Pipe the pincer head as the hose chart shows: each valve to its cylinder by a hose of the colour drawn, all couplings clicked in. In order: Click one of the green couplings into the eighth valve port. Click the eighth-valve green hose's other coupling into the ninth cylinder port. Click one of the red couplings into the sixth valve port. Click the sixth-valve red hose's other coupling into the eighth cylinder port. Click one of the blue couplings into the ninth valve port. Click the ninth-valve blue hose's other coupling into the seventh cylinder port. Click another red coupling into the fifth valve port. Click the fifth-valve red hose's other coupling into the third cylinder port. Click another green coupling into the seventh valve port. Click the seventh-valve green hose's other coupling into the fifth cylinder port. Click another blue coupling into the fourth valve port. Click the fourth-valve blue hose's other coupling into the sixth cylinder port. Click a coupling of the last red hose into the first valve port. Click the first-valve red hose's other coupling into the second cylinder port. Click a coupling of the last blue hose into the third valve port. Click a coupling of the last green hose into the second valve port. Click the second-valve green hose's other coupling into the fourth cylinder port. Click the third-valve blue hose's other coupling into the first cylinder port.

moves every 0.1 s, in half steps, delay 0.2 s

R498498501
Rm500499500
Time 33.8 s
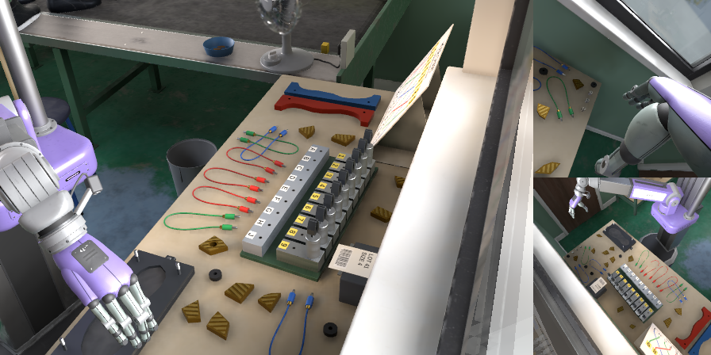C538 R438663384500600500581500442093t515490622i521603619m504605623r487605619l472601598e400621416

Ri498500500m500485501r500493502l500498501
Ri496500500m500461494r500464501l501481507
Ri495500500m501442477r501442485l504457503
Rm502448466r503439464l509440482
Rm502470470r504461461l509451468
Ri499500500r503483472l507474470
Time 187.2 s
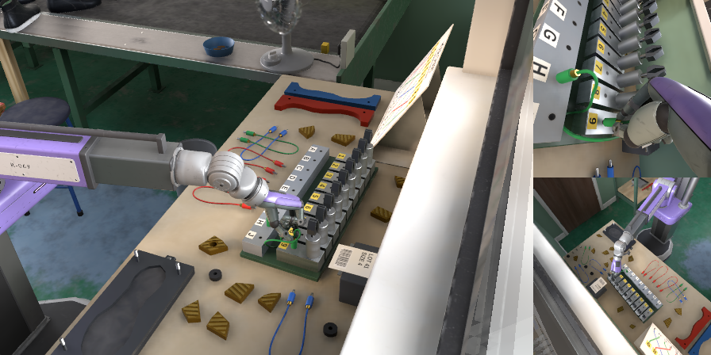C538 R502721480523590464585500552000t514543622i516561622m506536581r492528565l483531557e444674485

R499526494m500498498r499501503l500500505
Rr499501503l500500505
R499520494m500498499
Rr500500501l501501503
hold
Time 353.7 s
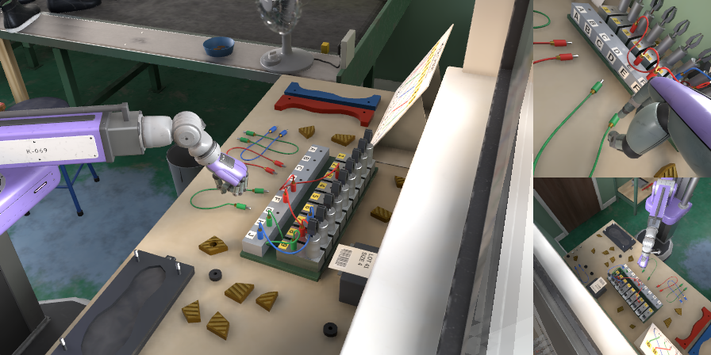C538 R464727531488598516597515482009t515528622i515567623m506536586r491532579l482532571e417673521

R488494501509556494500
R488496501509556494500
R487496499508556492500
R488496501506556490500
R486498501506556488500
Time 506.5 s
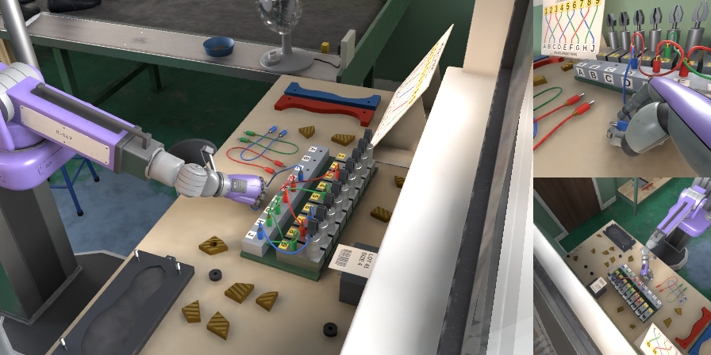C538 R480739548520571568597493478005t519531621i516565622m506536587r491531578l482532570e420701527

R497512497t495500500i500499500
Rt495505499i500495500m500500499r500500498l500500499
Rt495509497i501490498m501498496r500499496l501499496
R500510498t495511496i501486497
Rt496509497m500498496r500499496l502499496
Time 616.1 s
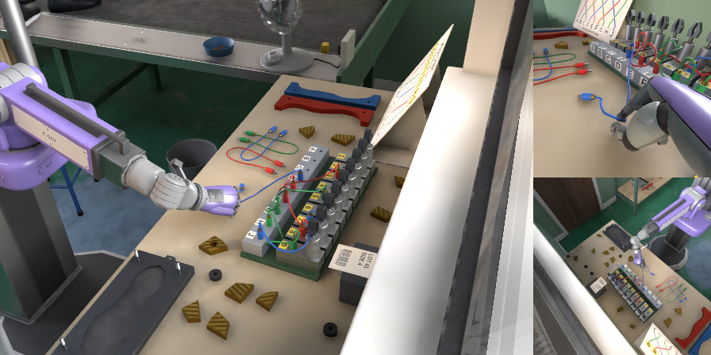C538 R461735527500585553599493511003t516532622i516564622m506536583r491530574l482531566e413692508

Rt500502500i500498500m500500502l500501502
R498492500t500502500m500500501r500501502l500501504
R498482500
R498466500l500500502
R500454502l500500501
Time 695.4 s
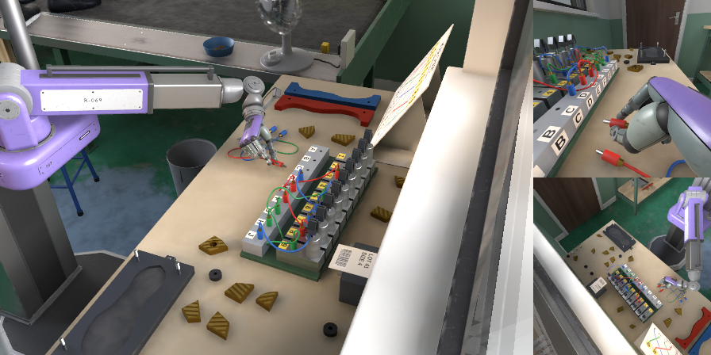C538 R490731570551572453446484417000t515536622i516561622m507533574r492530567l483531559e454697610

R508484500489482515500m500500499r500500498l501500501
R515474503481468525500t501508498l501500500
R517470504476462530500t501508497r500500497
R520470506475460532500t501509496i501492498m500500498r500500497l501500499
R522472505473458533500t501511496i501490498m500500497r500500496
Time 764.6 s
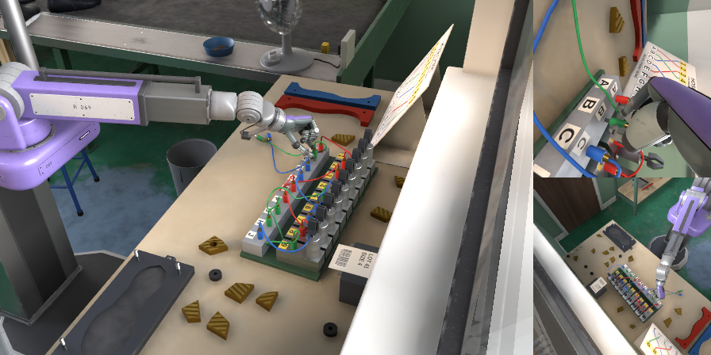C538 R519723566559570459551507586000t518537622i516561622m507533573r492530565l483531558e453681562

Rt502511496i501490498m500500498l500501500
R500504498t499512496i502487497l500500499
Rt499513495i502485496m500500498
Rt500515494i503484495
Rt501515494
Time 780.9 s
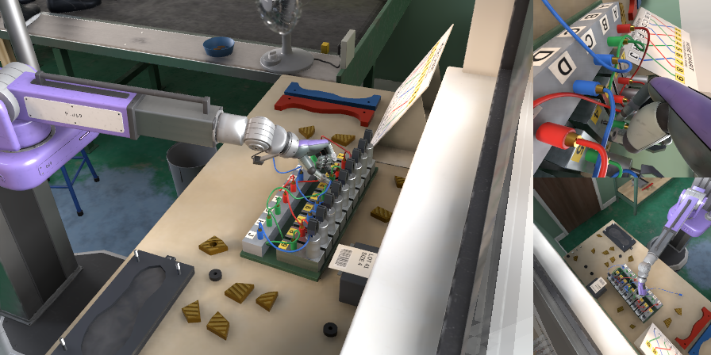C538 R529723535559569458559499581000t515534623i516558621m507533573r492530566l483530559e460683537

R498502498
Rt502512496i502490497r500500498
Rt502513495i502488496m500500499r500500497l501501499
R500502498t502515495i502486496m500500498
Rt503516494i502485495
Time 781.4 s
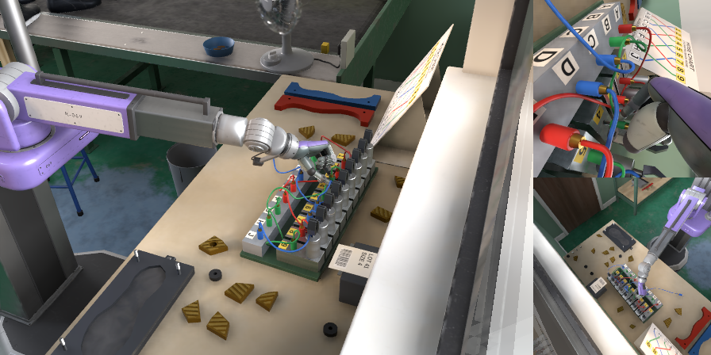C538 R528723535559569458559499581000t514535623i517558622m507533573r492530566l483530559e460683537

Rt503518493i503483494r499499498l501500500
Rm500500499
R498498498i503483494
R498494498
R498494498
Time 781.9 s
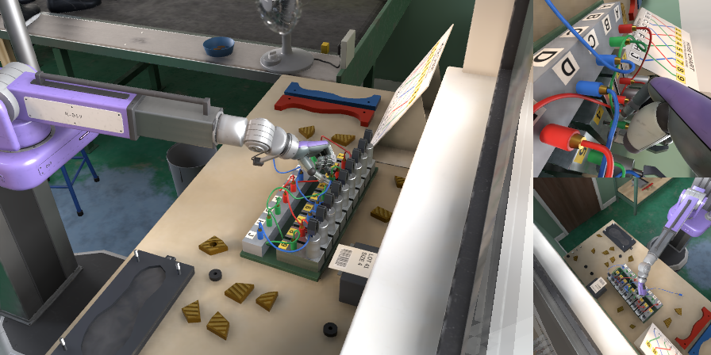C538 R528723536559569458559499581000t513535622i516558621m507533571r492529564l483531557e460683537

R496494499t503514495i502487496m500500499l501500500
Rt503509497i501492498
R496500501m500500501l501500501
R498502500m500500502r500501500l501500502
R498502498m500500503
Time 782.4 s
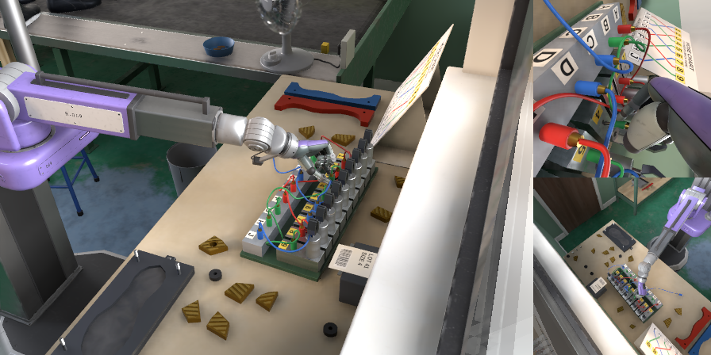C538 R528722535559569458559499581000t514535623i517558622m507533570r492529564l483531557e460683537

R498500498
R498502498
Rt501509497i501493498l501500502
Rt500508498i501493498
Rt501510497i502492497m500500499l501500500
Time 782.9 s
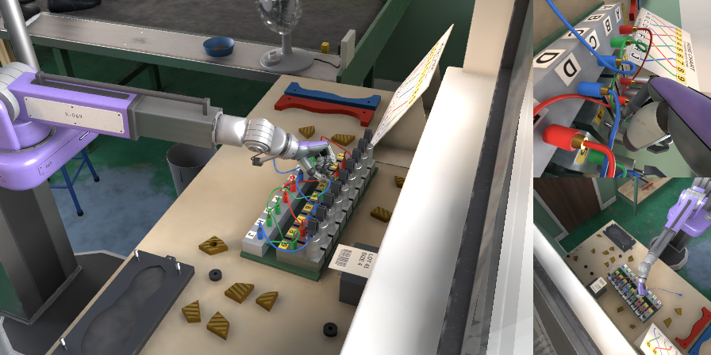C538 R528724536559569458559499581000t516540621i517552620m507533573r492529565l483531558e460684537

Rt501511497i501491497r500500498
Rt502513496i502489496m500500498
Rt502513495i502488495m500500499
R494496501t502512495i502490496m500500501r499500500l500500501
R489492505t501505498i500496499m500501503r499500504l501500504
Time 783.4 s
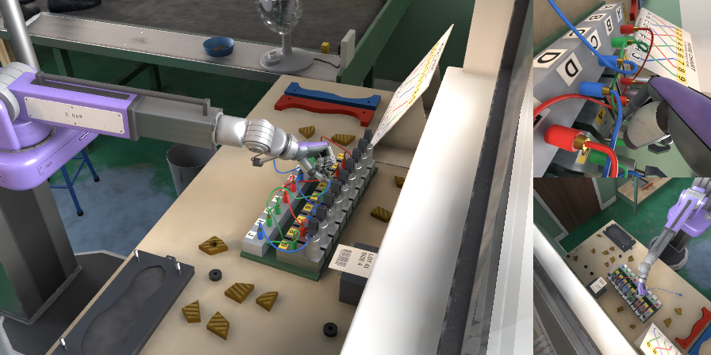C538 R528724536559569458559499581000t515542622i518551620m507533572r492529565l483530558e460684537

R482486510t500499500i498502501m500501507r499500506l500501507
R474482512t500494501i499507502m500502509r499502511l500501508
R471482509t500496500i499504501
R471482500t500494500i499506501r500502506
R476486495t500493500i499507501m499502507l500501505
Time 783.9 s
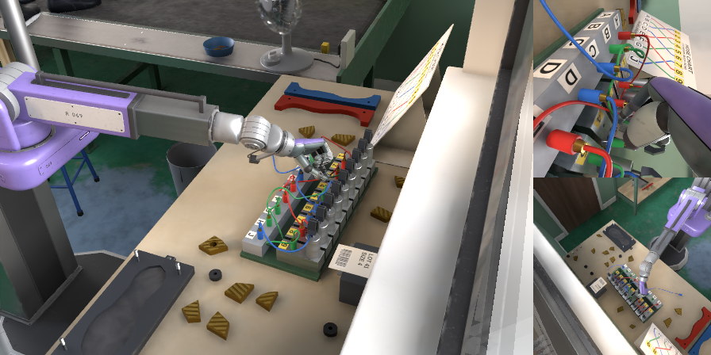C538 R524721538559569458559499581000t515539622i517556621m507534579r491530574l482531565e455681539

R482490492t500491500i498509501r500500501
R490494494
hold
R498496498
hold
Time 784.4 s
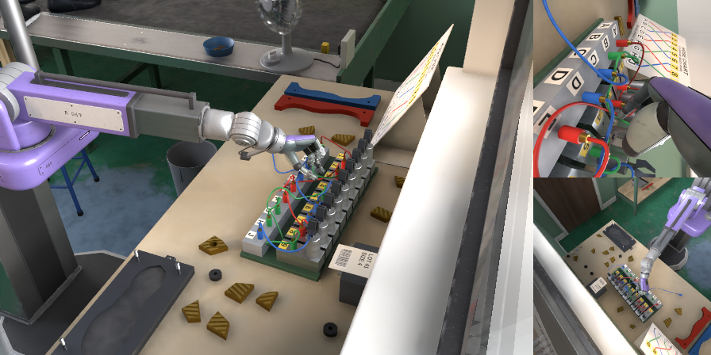C538 R520719537559569458559499581008t515529622i515566622m506537587r491532578l482532570e452680539

hold
R497486497
R498474492
R499466486
R498468484
R498478490
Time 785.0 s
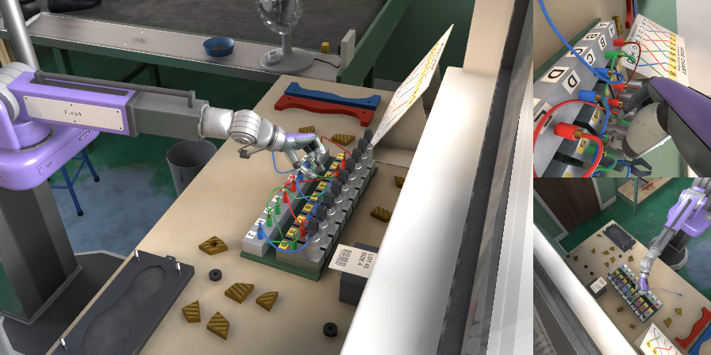C538 R520716536559569458559499581008t515528622i515566622m506537587r491532578l482532570e452676537

hold
R498496498
hold
hold
R513502495495498513500t500501500
R529506491492494527500i500499500
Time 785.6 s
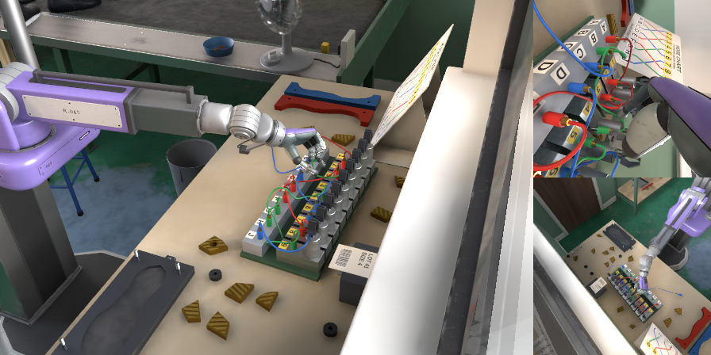C538 R520713534559569458559499581008t515528622i515566622m506537587r491532578l482532570e452674537

R539510489490494535500
R539514489490494535500i500501500
R539522489488494536500t500505499i500499500m500499499r500500499
R535526490489494533500t500501500i500502500m501500500
R521516493493498522500i500501500
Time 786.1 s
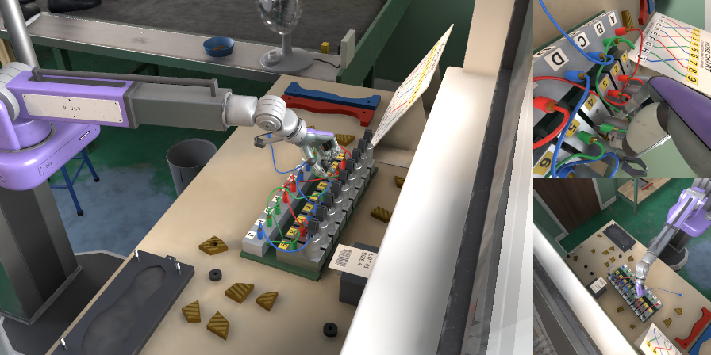C538 R529717532541579454551522583006t515530622i515566622m506537587r491532578l482532570e472669535

R505504497t500503499i500498500m500500499
Rt501509497i501492499m500498496r500499496l501500497
Rt501512496i501489498l502499496
Rt500495501i500502500m500500501r500500501l500501502
R500498498t499490503i499507501m500501503r500500502l500501502
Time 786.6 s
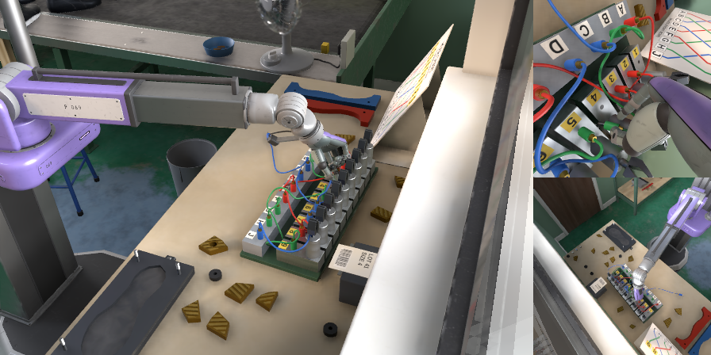C538 R531720531533581452548529583000t516538619i516560622m506535584r491531576l483532567e480669536

R499500496500500502500t499489503l500501502
R499504494l500500502
R500508490498500502500
R501510487
R503512487
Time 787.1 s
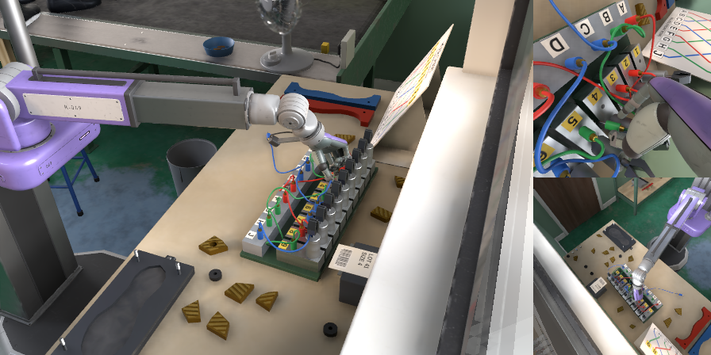C538 R532721530532581451547531583008t515529622i515567623m506536586r491531578l482532570e481669535

R503514487l500501501
R503512487
Rl499501502
hold
hold
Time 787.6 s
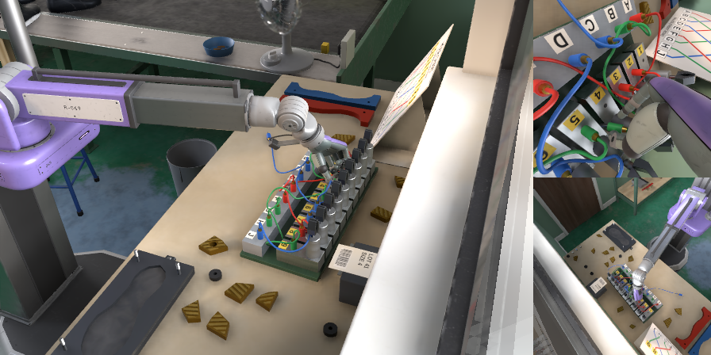C538 R532722530534580451547531583008t515528622i515567623m506536586r491531579l483532570e480671535

Rl499501502
R502502491502502500500l498500503
R499500496498500492500
R496500499494498485500
R494498499492496483500l498500501
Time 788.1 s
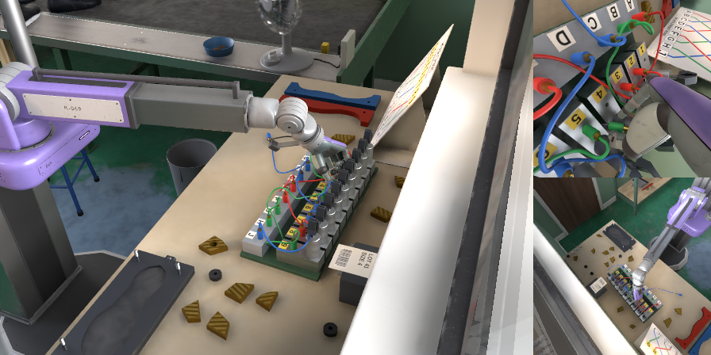C538 R532723529537578450547531583008t515528622i515567623m506536586r491531579l481533572e479672535

R492496500493496487500l499500500
Rl501500499
hold
hold
R500500498t500502500i500499500l501500499
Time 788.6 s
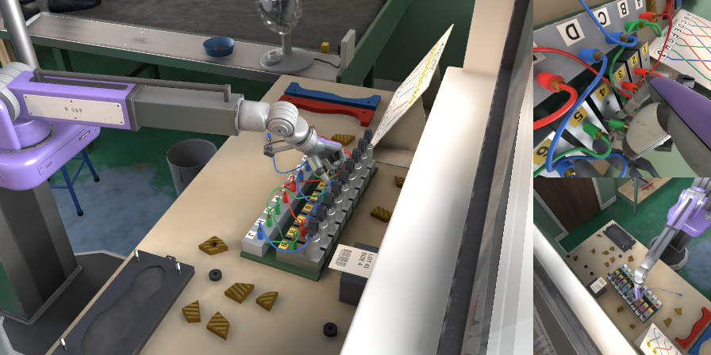C538 R531722529544573448548530582008t515528622i515567623m506536586r491531578l481532571e474674536

R501502496t500503499
R501502496t501508498i501494499m500499498r500500497l501500498
Rt500502500i500499500m500500501r500500499l501500500
R499498496500500498500i500499500m500500501
Rt500502499i500496499m500500499r500500499l501500499
R500498498t501509497i501489498m500498496r500499496l502499496
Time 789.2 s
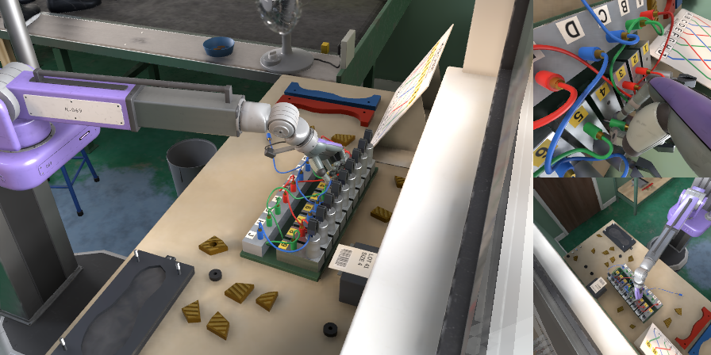C538 R532723529544573448548530582002t515533621i516563622m506536587r491531577l482532570e475675536

Rt500499501i500501500m500501500r500500501l500500501
Rt500496502i499508501
Rt499502501i500498500m500501502r500500501l500501502
Rt500509498i501491498m500499497r500499496l501500497
Rt501511496i502488497m500498496l502499496
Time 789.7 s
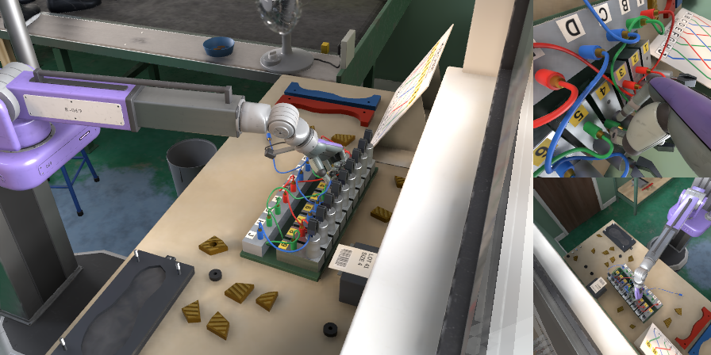C538 R532723529544573448548530582001t515533622i516561622m507536586r492531578l481532570e475675536

Rt501508498i501493498m500498496r500499496l502499496
Rt501507499i501495499m500498496r500499496l501500496
Ri500497499m500498496r500499496l501500497
Rt500505499i500498499m500499496r500499496l501500497
Rt500506498i500496499m500499496r500499496l501500498
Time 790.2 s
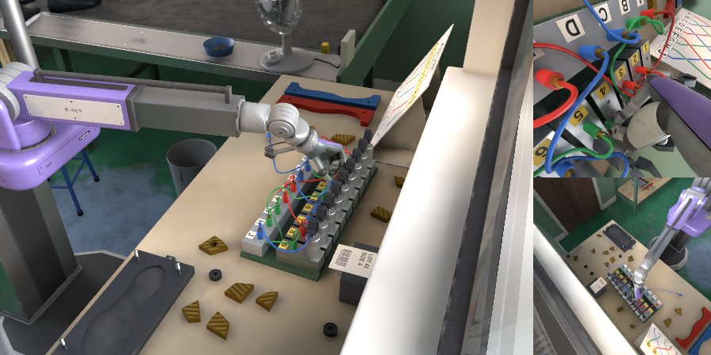C538 R532723529544573448548530582000t516540621i517552620m506534581r492529572l483531564e475675536

Rm500499496r500500496l501500498
Rt500508498i501494498m500499496
hold
Rl500500501
Rt500506499i500497499
Rm501500500r499500500l500500502
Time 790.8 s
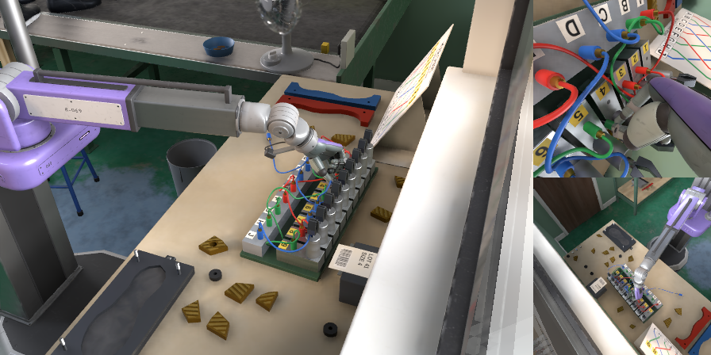C538 R532723529544573448548530582000t515541622i517551620m506533577r492529568l483531561e475675536

R495492503t500504499i500499500m500500502r499501501
R490484509t500503499i500501500m500501505r500500503l501500504
R480472519507494496500t500498499i500505501m500501506r500500505l500500506
R473464525517484492500t500499500i500502501m500501504r500500506l500502508
R471458527522476487500t499498500i499504501m500501503r500501503
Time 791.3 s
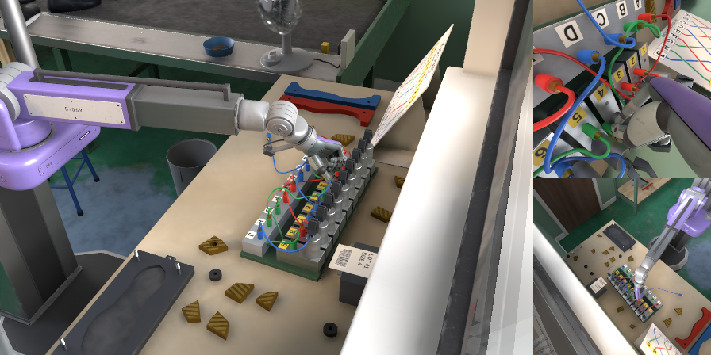C538 R530721531545573449547529583000t515540622i517554621m506534579r492529572l483531564e473673537

R473456527526472486500t500495500i499505501m500501503r500501502l500502504
R479456523527472486500t499492500i498508502m500501503r500501502
R484458520529470485500t500490500i499509502m500501503
R489468513522478489500i499507501m500501504
hold
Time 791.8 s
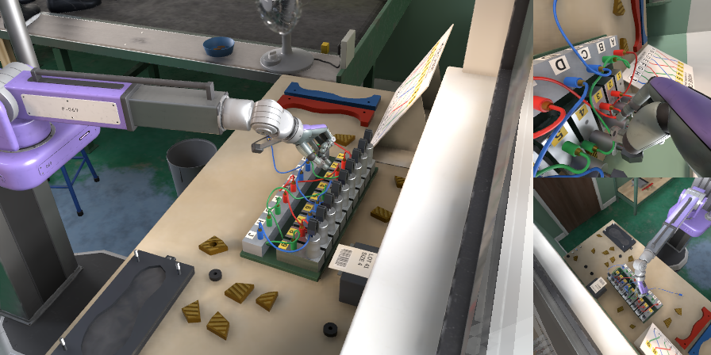C538 R525710539563575480527503596004t515531622i516564623m506536584r492531578l482533570e465669529

R498494500
hold
hold
R505506495502504502500t500504500i500497500
R514514491503510505500t501506498i501494499m500500499r500500499
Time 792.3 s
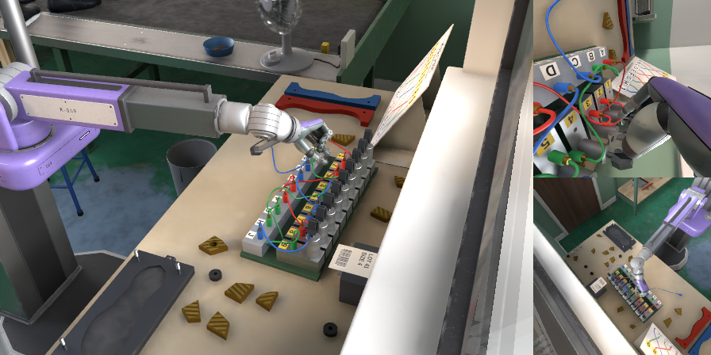C538 R525709540565575483525500597008t515528622i515567623m506536587r492531578l482533570e464669527

R520522489502512508500t502517494i503482496m500499496r500499497l501499498
R520526489502514508500t499500500i500501500m499500500r499500500l500500501
R520530489502514508500t500510497i501491498m500499499r500500498l501500499
R518530490503512505500t499493503i499508501m500501502r500501501l500501502
R511518493501508504500
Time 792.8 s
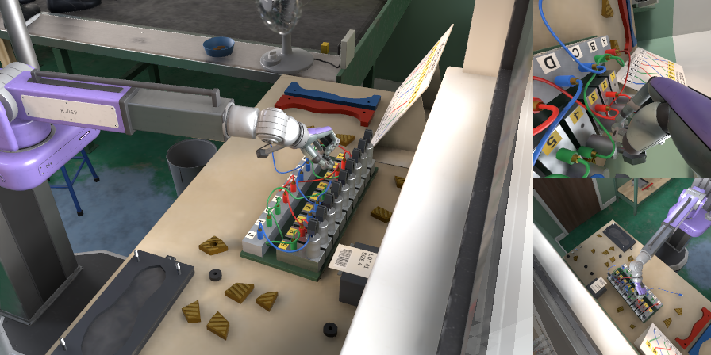C538 R530715537558579479534500594000t516537620i516559622m506536586r491531578l482532570e470673527

R502506498i499507501
Ri499504501
hold
hold
R504504499i500502500
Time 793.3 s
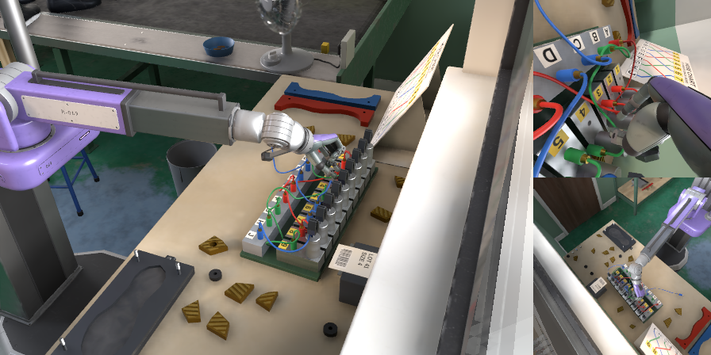C538 R532718536556580477537500593002t515532622i516563622m506537587r492532578l482533571e471675527

R508510498
R507510496t500501500
R505508497t501511497i501492499m500499498r500499498l501499499
Rt500500501i499505501m500499500r500500499l501500500
Rt499498501i499503501
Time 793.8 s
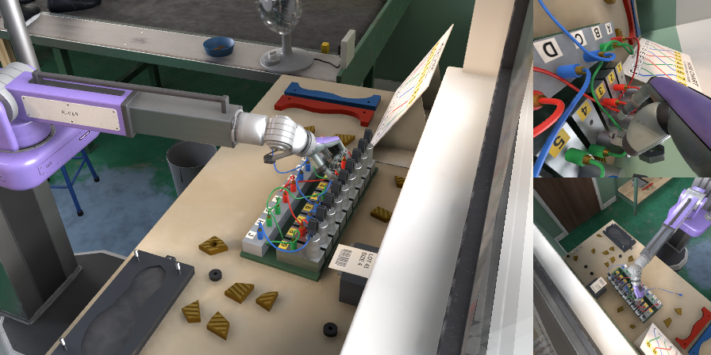C538 R533721536556580477537500593000t516537621i516560622m506536586r492531578l482532570e473677527

Rt499495501i499502500m500500501l500500501
Rt501511496i502485497m500500499r500499498l500500499
Rt500502500i500501500m500501500r499500500l500500501
Rt500503501i500502501
Rt500501501i500502500
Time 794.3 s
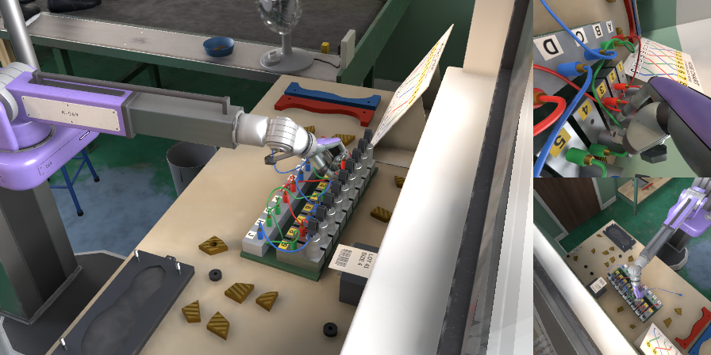C538 R534721536556580477537500593000t515538621i516559622m506536586r491531578l482532570e473677527

Rt500503500i501496499
Rt500504500i500497499
Rt500504500i499505501
Rt500504500
Rt500505500
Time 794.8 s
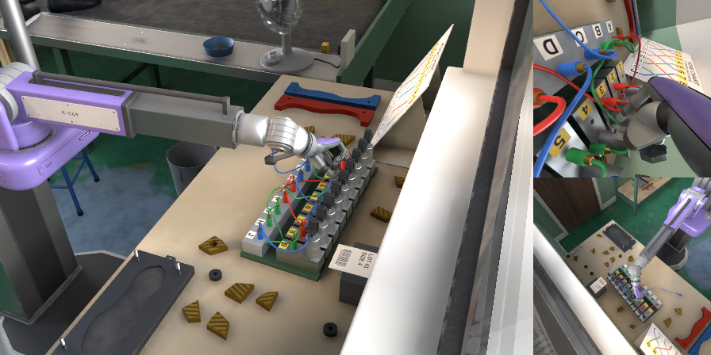C538 R534721536556580477537500593000t515540622i516559621m506537587r491532578l481532571e473677527

Rt500506499i500501500m500499500
Rt500506499i500499500
Rt500507499i500501500
hold
Ri500499500
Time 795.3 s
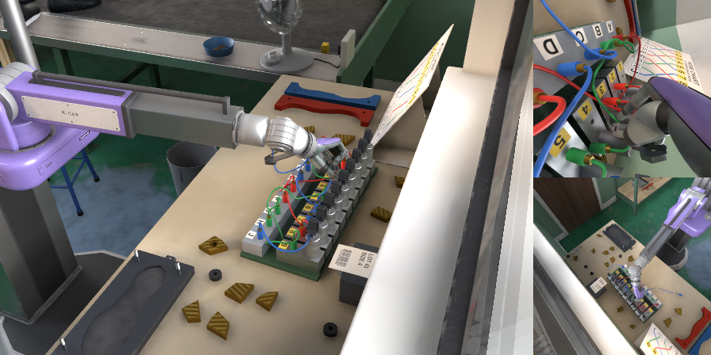C538 R534721536556580477537500593000t516541623i516562622m506538587r491532578l481532571e473677527

Ri501496499
hold
Ri500497499
Ri499504501
Ri499505501
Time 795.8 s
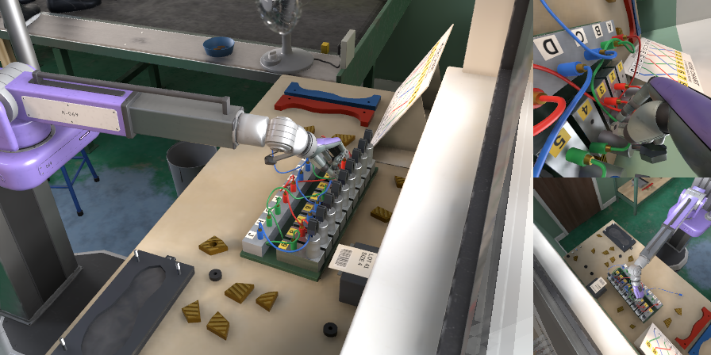C538 R534721536556580477537500593000t517542624i516560622m506538588r491532578l481532571e473677527

hold
Ri500499500
R498498498504500499500t498503498i500496499
R497498497515494493500
R494498493527486486500i500497499
R494498491533484482500t498502499i499503501
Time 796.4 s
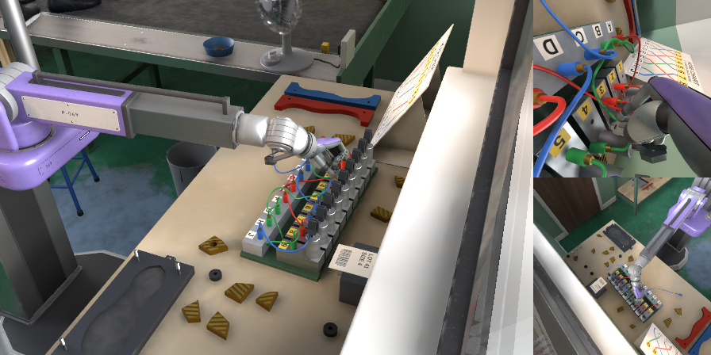C538 R534721536556580479537498593000t517542623i516560622m506538588r491532578l481532571e473678525

R496500491533484484500i499504501
R496498493522490489500
R497498497t498502499i500499500
Ri501496499
Ri501496499
